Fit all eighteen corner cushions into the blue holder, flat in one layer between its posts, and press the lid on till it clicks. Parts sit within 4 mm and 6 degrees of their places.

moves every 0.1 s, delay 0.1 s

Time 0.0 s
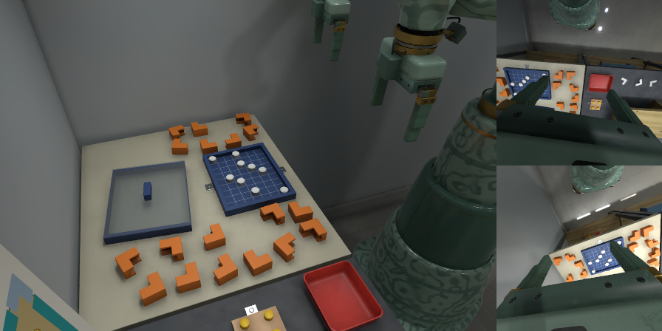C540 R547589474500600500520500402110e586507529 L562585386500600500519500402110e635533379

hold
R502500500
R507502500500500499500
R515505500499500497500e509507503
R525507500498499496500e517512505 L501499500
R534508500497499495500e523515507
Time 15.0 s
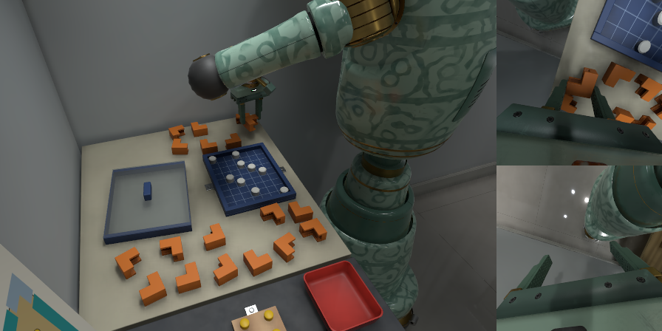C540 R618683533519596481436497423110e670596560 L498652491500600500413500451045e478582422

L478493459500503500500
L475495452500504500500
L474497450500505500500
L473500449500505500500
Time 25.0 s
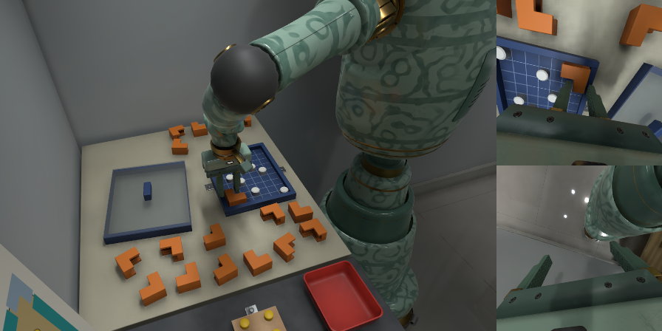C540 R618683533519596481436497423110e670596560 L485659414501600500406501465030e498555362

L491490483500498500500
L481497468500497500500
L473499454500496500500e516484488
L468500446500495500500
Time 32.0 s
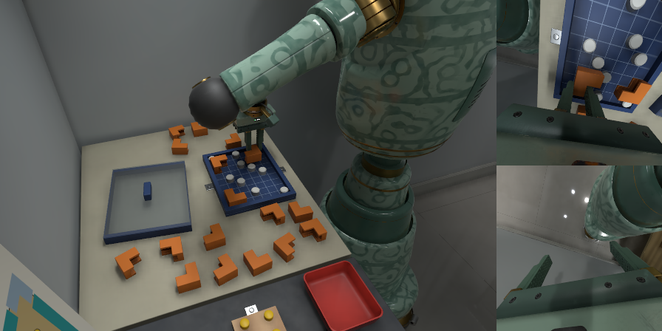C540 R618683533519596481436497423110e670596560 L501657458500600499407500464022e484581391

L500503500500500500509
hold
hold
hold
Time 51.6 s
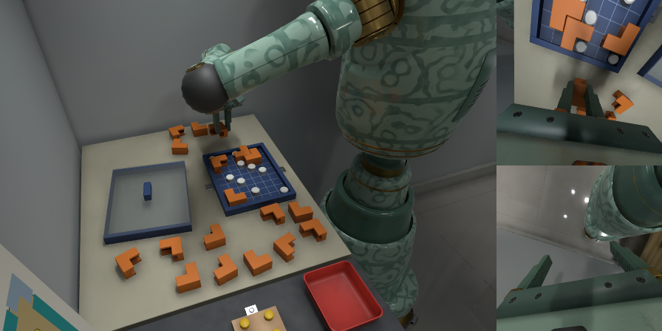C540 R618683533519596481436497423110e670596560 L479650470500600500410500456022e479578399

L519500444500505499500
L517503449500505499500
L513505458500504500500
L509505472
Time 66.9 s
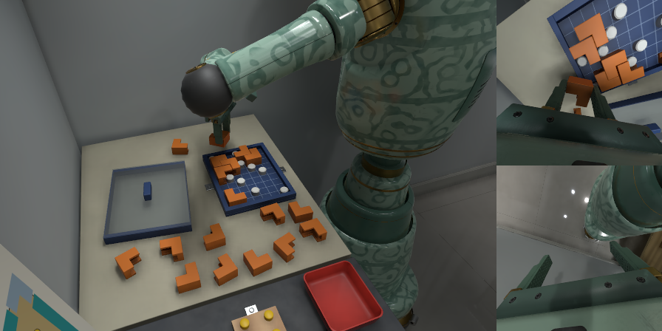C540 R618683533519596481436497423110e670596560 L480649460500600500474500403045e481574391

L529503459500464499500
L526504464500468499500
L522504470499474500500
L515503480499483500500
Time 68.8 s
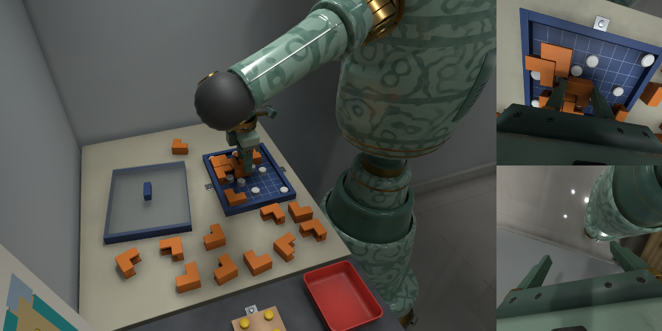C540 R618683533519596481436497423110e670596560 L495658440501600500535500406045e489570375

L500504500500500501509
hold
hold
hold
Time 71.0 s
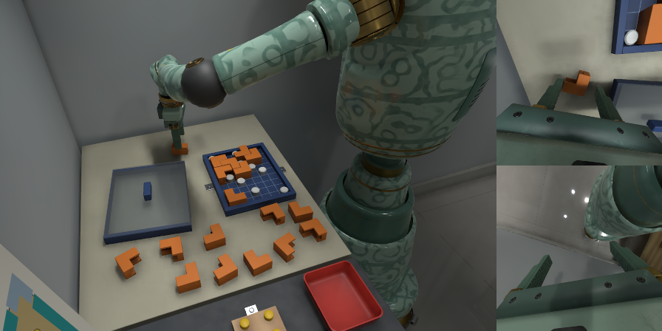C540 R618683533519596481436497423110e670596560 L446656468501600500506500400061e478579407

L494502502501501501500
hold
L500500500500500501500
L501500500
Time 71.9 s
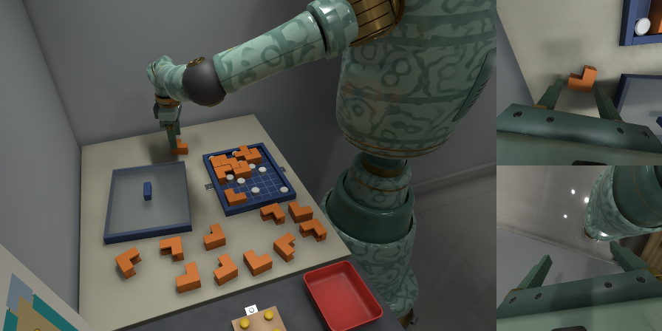C540 R618683533519596481436497423110e670596560 L442657470500600500503500400061e478580411

L501509500
L501510500
L501508500
L500503499
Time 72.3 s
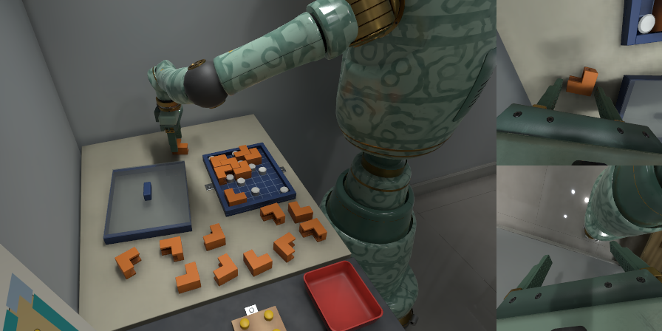C540 R618683533519596481436497423110e670596560 L442661470500600500501500400061e478581411

hold
L500499500500500500482
hold
hold
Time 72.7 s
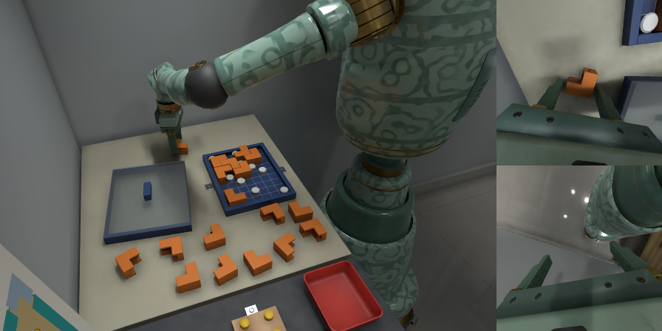C540 R618683533519596481436497423110e670596560 L442662470500600500501500400050e479582412

hold
hold
hold
L500479500
L501462499500501500500
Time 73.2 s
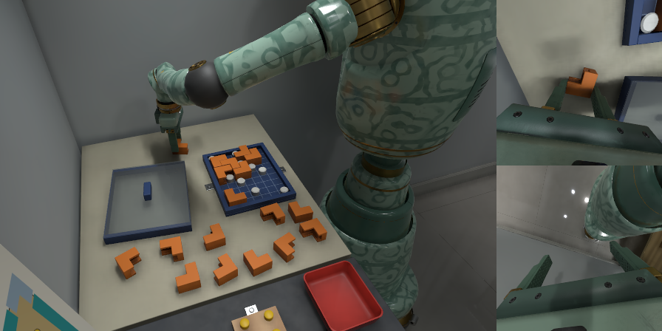C540 R618683533519596481436497423110e670596560 L442662470500600500501500400045e478582412

L505466494500505500500
L512484487500510500500
L522493476500518500500
L531495466500526500500
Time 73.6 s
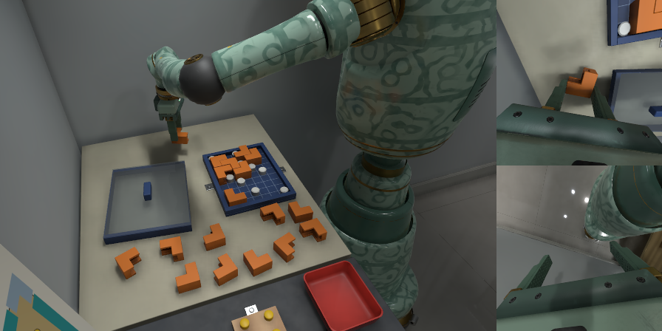C540 R618683533519596481436497423110e670596560 L445650468500600500494500400045e477576405

L537496460500531500500
L539497458500533499500
L539499458500533499500
L539501458500533499500
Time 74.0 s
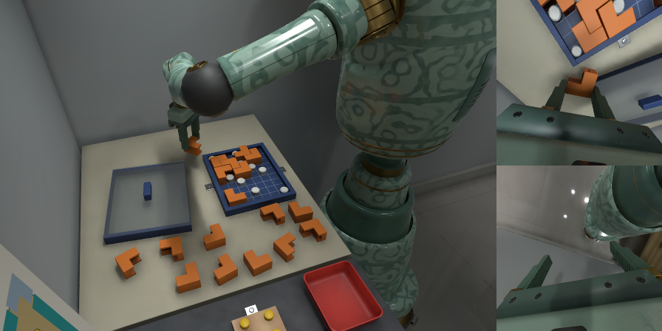C540 R618683533519596481436497423110e670596560 L459649452500600501454500411045e482572387

L540502458499533500500
L540503458499532500500
L535504463500529499500
L529504469500524499500
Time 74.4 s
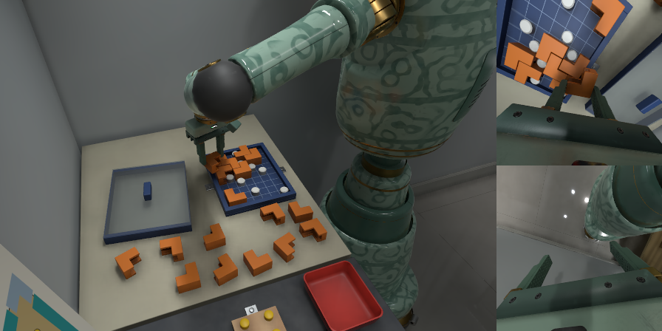C540 R618683533519596481436497423110e670595560 L473650437499600500422500437045e490564371

L519504479500516499500
L511503489500509500500
L505502495499504500500
hold
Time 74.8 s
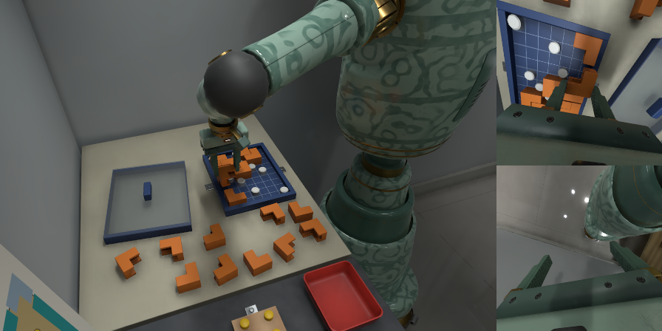C540 R618683533519596481436497423110e670596560 L484652426500600501407500465045e495558365

hold
hold
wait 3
L501501501
L501504501
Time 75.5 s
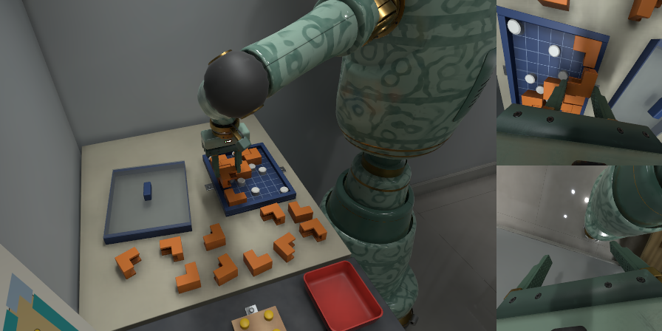C540 R618683533519596481436497423110e670596560 L484652425500600500406500466045e495558365

L501510500
L500516500
L500518500
L500515500
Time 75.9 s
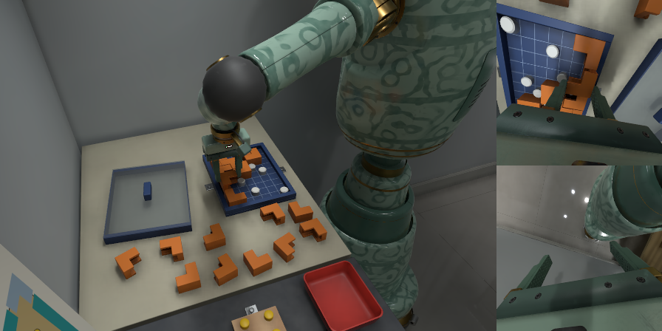C540 R618683533519596481436497423110e670596560 L484657426500600499406500466045e494561366

L501509499
L501504500501500500509
hold
hold
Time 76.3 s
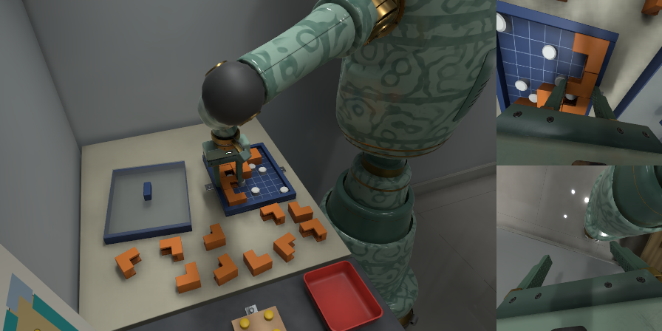C540 R618683533519596481436497423110e670595560 L484660426500600500406500466055e493563367

hold
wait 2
L500484500
L499472499500500500507
L495476493500499500500
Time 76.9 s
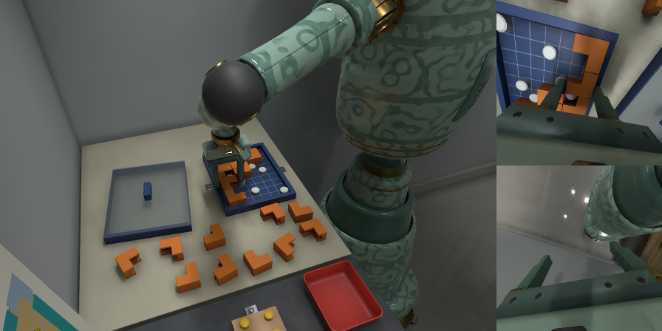C540 R618683533519596481436497423110e670596560 L484658426500600500406500465054e494562367

L488489486500498500500
L477497474500496500500
L468499463499494500500
L462499456499493500500
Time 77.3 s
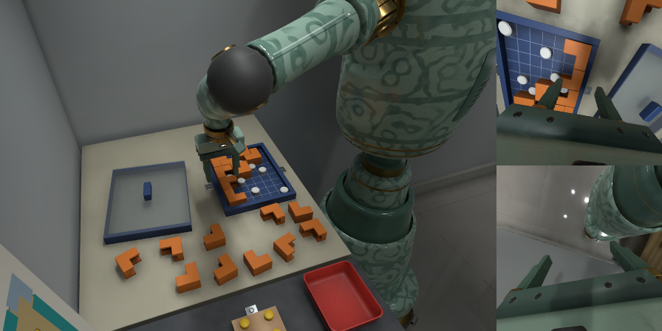C540 R618683533519596481436497423110e670596560 L479652420500600500407500463061e497555363

L460500454500493500500
L459501454500493500500
L460503454500493500500
L460504453500493501500
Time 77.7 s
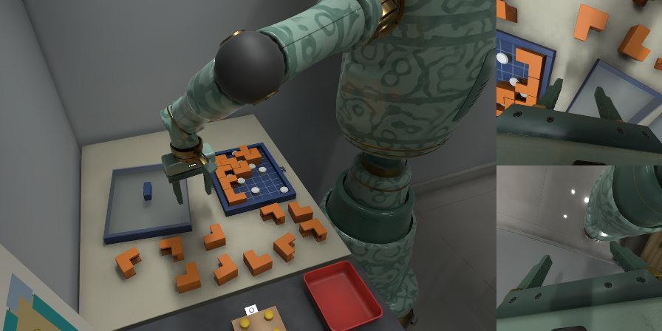C540 R618683533519596481436497423110e670595560 L463652401501600500412501453061e500550360

L460505453500493501500
L460505453500493501500
L460506454499493500500
L465507458499494500500
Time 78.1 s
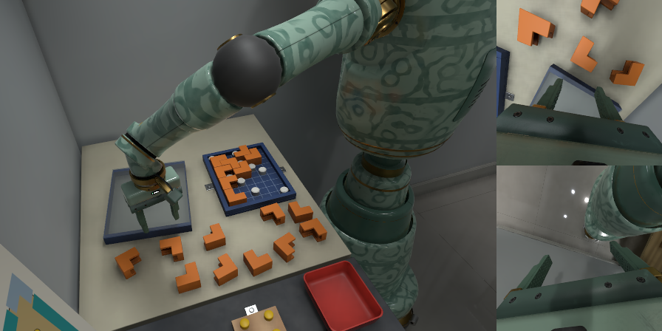C540 R618683533519596481436497423110e670595560 L447654381501600501417501444061e498552361

L471507466500495501500
L481506478
L489504488499498501500
L496502495
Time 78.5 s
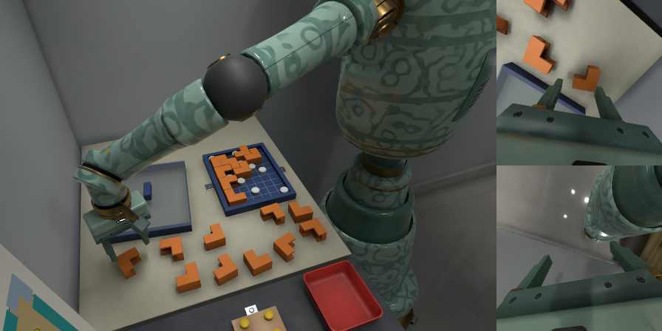C540 R618683533519596481436497423110e670595560 L435657368501600501421501439061e494560366

hold
L500500500
hold
hold
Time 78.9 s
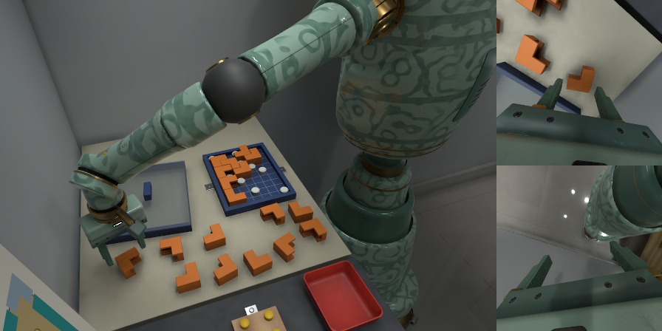C540 R618683533519596481436497423110e670595560 L433657366500600500422500438061e494562367

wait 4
L499503501500499500500
L499507501500498500500
L500510501
L501511500
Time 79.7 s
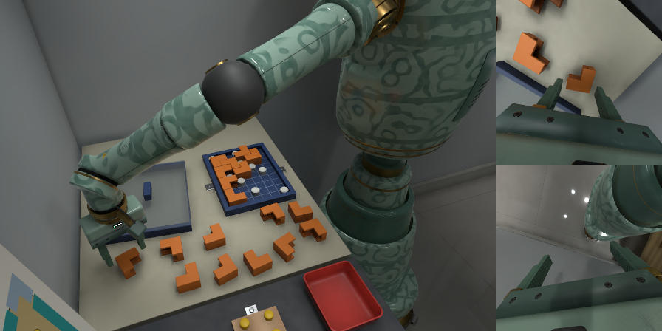C540 R618683533519596481436497423110e670596560 L433659366500600500423500437061e493563368

L501507500
hold
hold
L500500500500500500482
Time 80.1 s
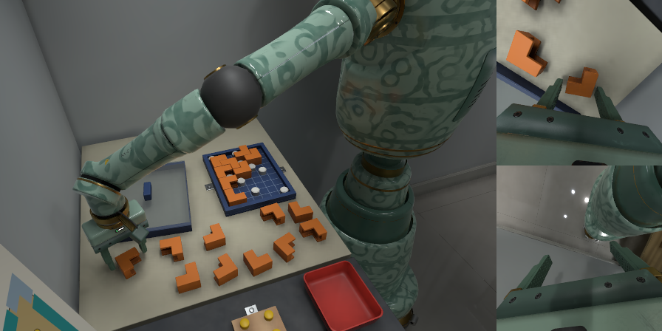C540 R618683533519596481436497423110e670596560 L433662366500600500423500436061e493565369

L500500500
hold
hold
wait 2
L500479500
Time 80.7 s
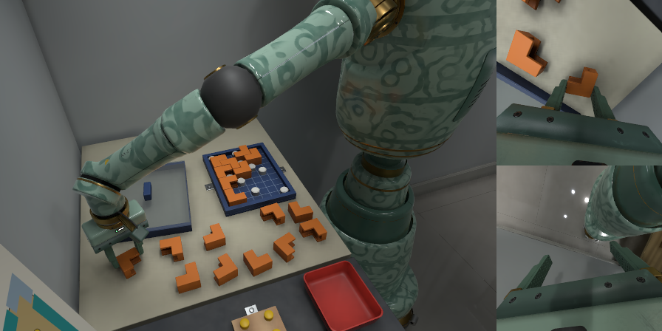C540 R618683533519596481436497423110e670596560 L433662366500600500423500436045e493565369

L501462501
L506467506500504500500
L512484516500509500500
L521494529500516499500
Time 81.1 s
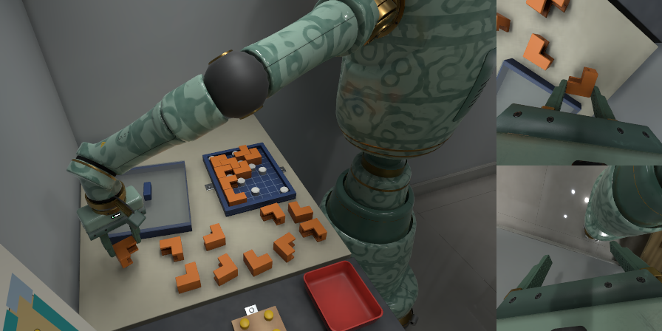C540 R618683533519596481436497423110e670595560 L434652367500600500422500438045e495557364

L530496540500523499500
L537496547501527500500
L539497550501528500500
L540498551500528499500
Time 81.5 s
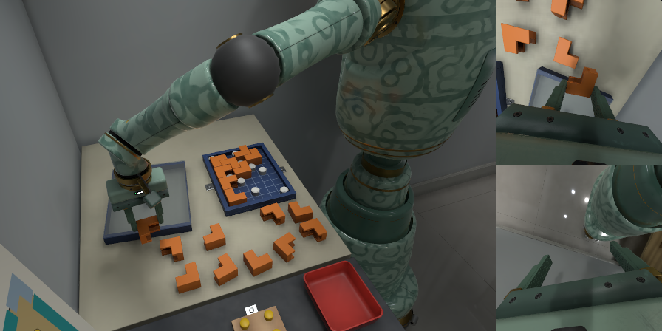C540 R618683533519596481436497423110e670596560 L445650382500600500407500464045e499550361

L539498551500529499500
L539498550501529499500
L540499550501529499500
L539500550500529500500
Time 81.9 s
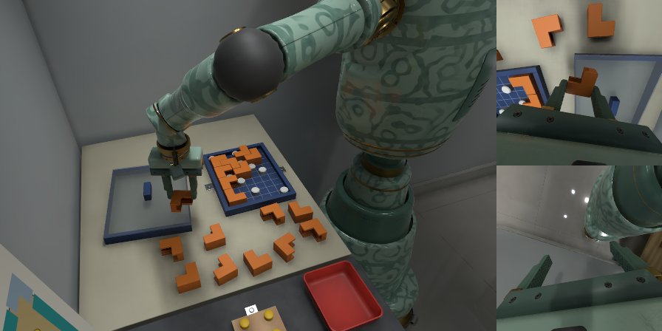C540 R618683533519596481436497423110e670596560 L461649403500600500400500505045e499549360

L539500551500528500500
L539500550500528499500
L539501550501528499500
L539502550501529500500e484532524
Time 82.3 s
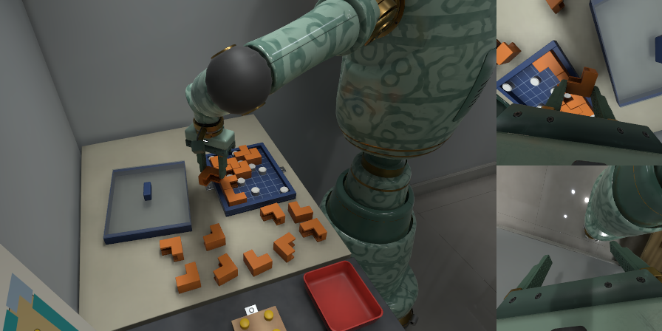C540 R618683533519596481436497423110e670596560 L477649424500600499410501545045e495558365

L539502550501529500500
L538501550500528500500
L538503548500527499500
L534503543501525499500
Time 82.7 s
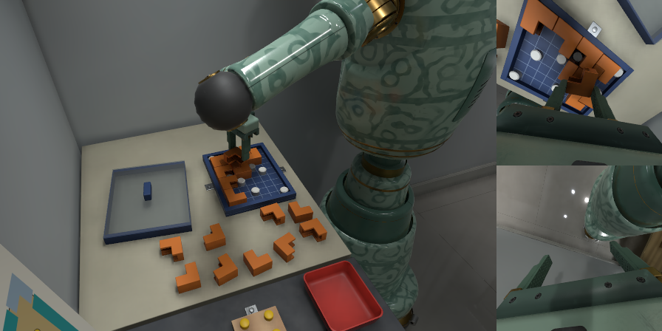C540 R618683533519596481436497423110e670596560 L493650446500600500436500577045e488572377

L529503536501521500500
L519502525500514500500
L511502514500507500500
L504501505500503500500
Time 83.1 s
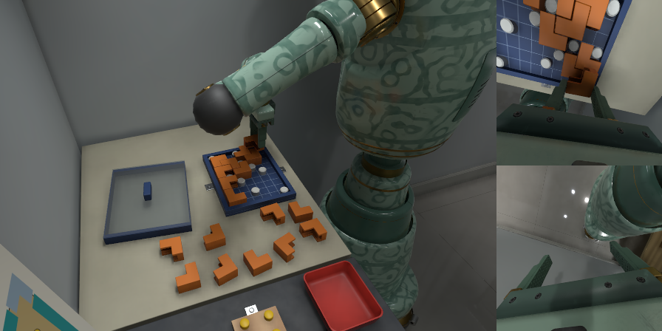C540 R618683533519596481436497423110e670596560 L505651461500600500463500593045e485584392

hold
L500500500
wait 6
L501500499
hold
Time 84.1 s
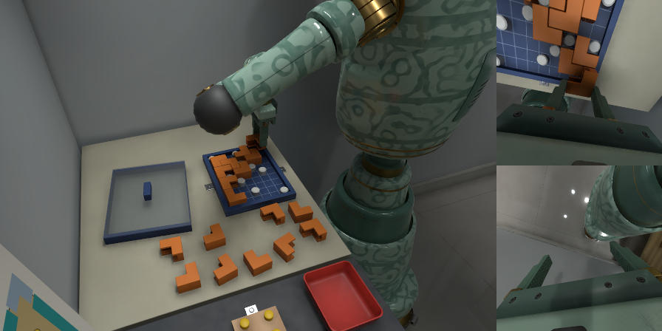C540 R618683533519596481436497423110e670596560 L506652462500600500465500594045e485585394

hold
hold
L501501500
L501504501500501500500
L501511500
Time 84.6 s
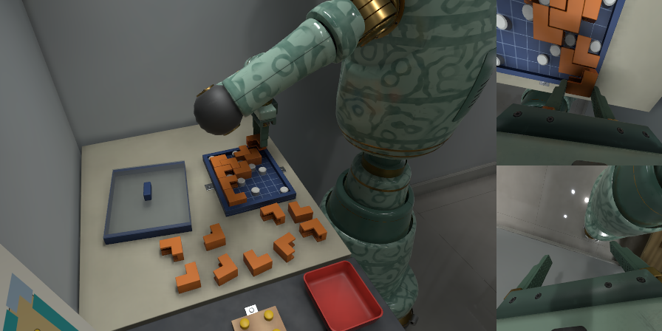C540 R618683533519596481436497423110e670596560 L506652462500600500465500594045e485586394

L501516500
L501517500
L500515500
L500510500
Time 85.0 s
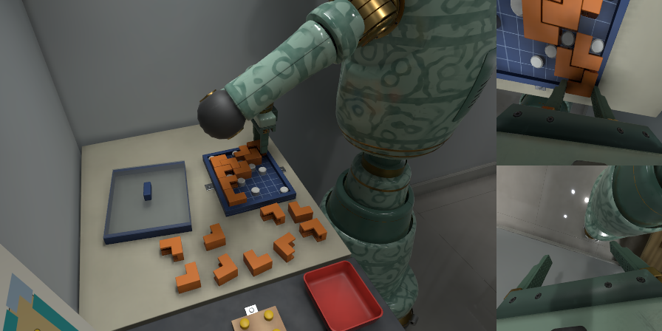C540 R618683533519596481436497423110e670596560 L506659462500600499466501594045e486588394

L500504500500500500509
hold
hold
hold
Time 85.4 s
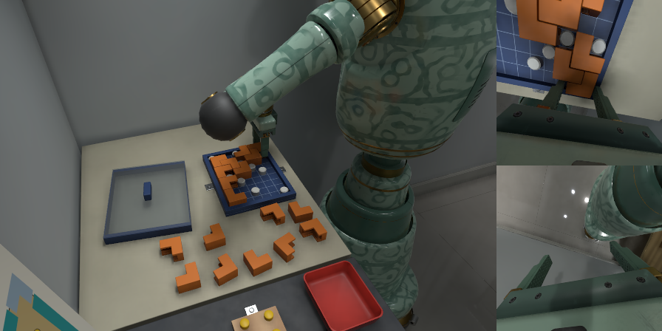C540 R618683533519596481436497423110e670596560 L506661462500600499466501594054e487589395

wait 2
L500484500
L501471499500500500507
L501473498
L502484497500500500500
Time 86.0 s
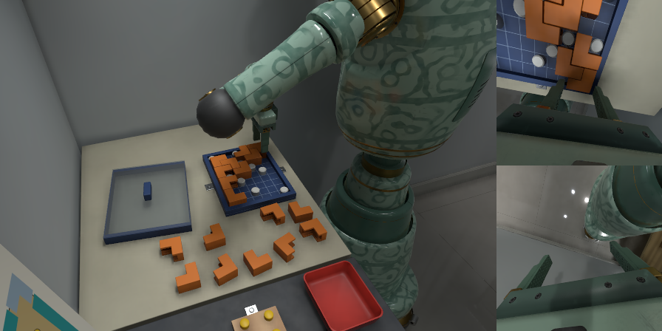C540 R618683533519596481436497423110e670596560 L506655462500600500466500594056e486587394

L502492498
hold
hold
hold
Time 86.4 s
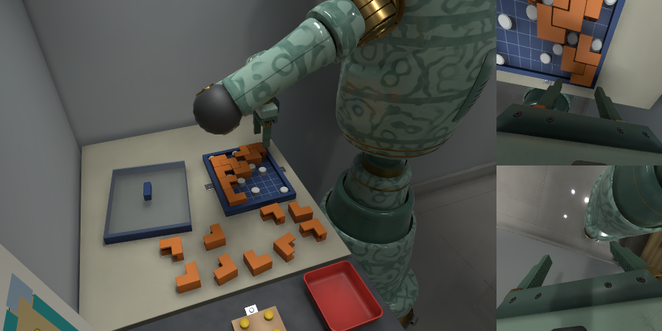C540 R618683533519596481436497423110e670596560 L507650462500600500466500594061e485585393

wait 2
R500499500 L500500500
R500496500e499495502 Le501498500
R500492500e499491503 L500501500e503495500
R500489500e499487502 Le505493500
R500486500e499485502 Le506491500
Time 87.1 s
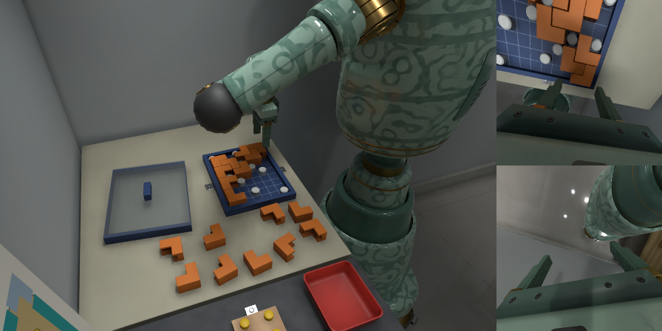C540 R618681533519596481436497423110e670594561 L507650462500600500466500594061e485584394

R500483500e499482502 Le507490500
R501481500e500480501 Le508489500
R500480500e500479501 Le508487500
R500479500e500478501 Le508487501
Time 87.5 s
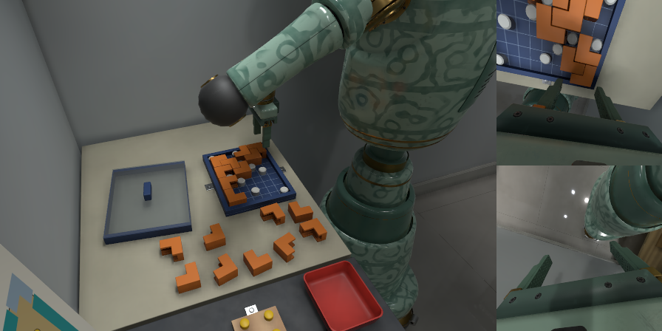C540 R618674534519596481436497423110e669587561 L507651462500600499466501594061e488580394

R500479500e500479501 Le507487501
R501481500e500480501 Le507488501
R501483499e499482501 L501499500e506489501
R500485500e499485501 Le505491501
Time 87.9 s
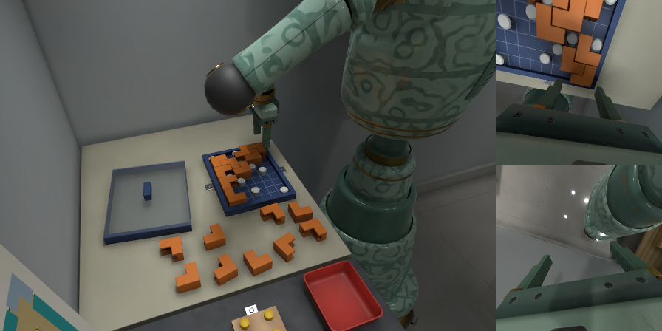C540 R618666533519596481436497423110e669578562 L507651462500600499466501594061e491575394

R500488500e499488501 L500499500e504493501
R500492500e499491502 Le503495500
R500496499e499495502
hold
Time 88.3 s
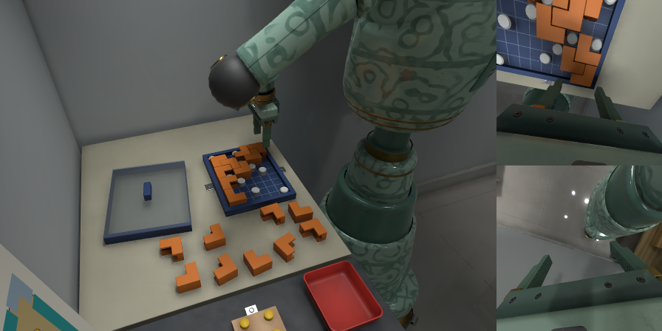C540 R618661533519596481436497423110e669572562 L507651462500600499466501594061e493572395

hold
hold
L497498492500496500476
L493497481500491500500
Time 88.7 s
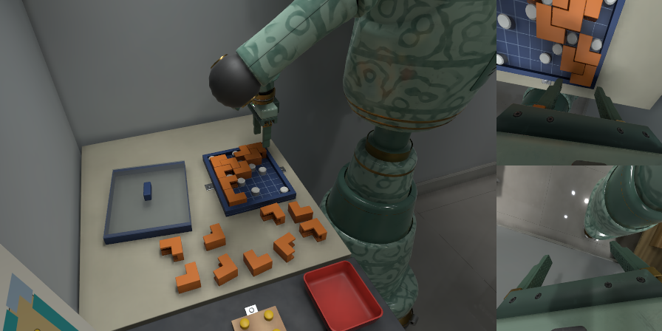C540 R618660533519596481436497423110e668572562 L507650462500600500465501594061e493572395

L487498465500485500500
L482499452500479500500
L478500443500475500500
L477500441500474500500
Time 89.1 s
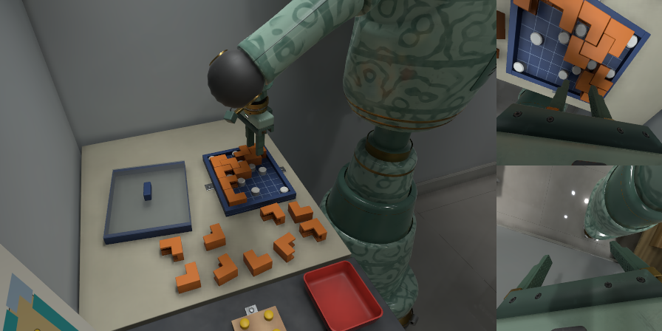C540 R618660533519596481436497423110e668572562 L501650446500600500443500582037e494565383

L477501440500474500500
L477502440500474500500
L477502440500473500500
L477503440499473500500
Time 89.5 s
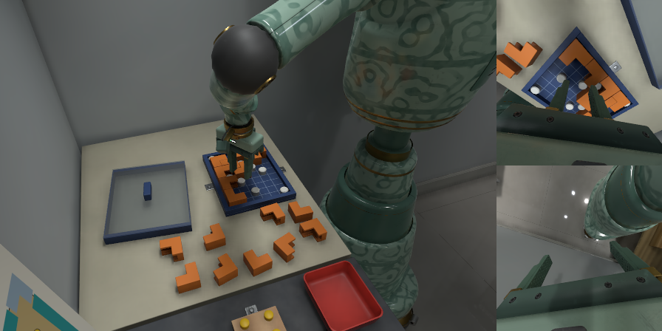C540 R618660533519596481436497423110e668572562 L492651420500600500417500555037e498550367

L477503440499474500500
L476504440500474500500
L476505439500473501500
L477505439500473500500
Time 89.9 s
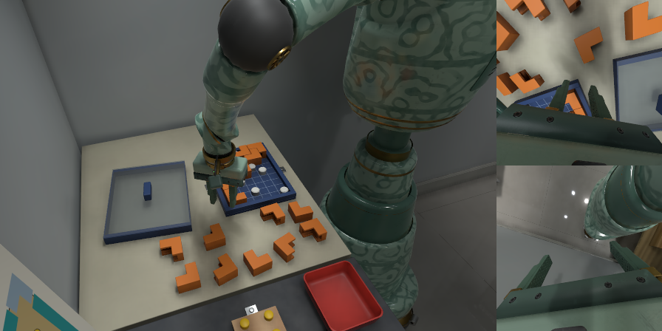C540 R618660533519596481436497423110e668572562 L482653395500600500402500519037e501538360

L477506439500474500500
L477506441500475500500
L480506447499477501500
L483506456499480501500
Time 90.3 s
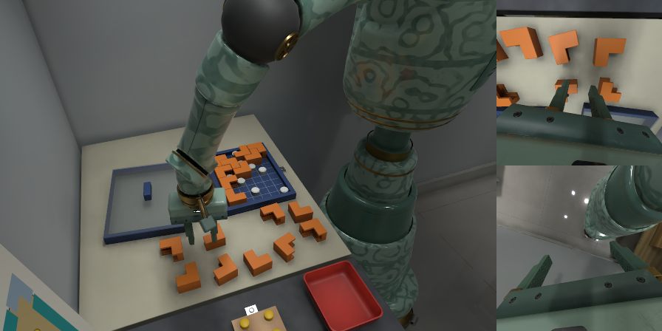C540 R618660533519596481436497423110e668572562 L473655370500600500402500482037e503535358

L489505470500487500500
L493503484500493500500
L497501494
L500500498
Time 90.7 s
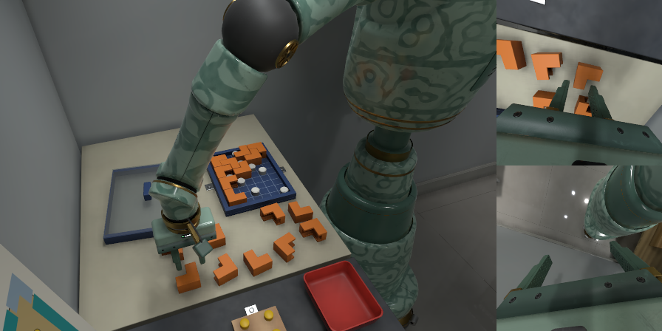C540 R618660533519596481436497423110e668572562 L468657359500600500406500465037e503538358

hold
hold
L500500500500499500500
hold
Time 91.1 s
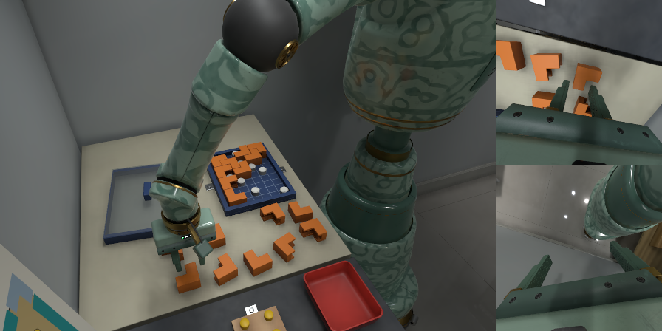C540 R618660533519596481436497423110e668572562 L468657359500600500406500465037e503538358

hold
L500504500500501500500
L501509500
L501512500
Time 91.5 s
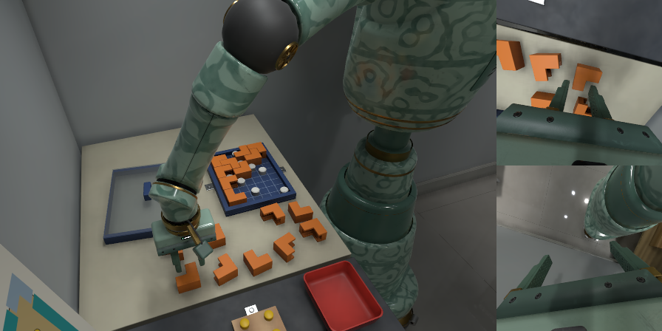C540 R618660533519596481436497423110e668572562 L468658359500600500406500465037e503538359

L500511500
L500507500
hold
hold
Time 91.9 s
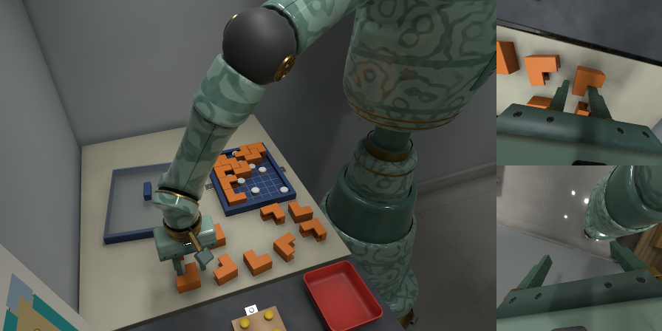C540 R618660533519596481436497423110e668572562 L469662359500600500406500465037e503543360

L500499500500500500482
hold
hold
hold
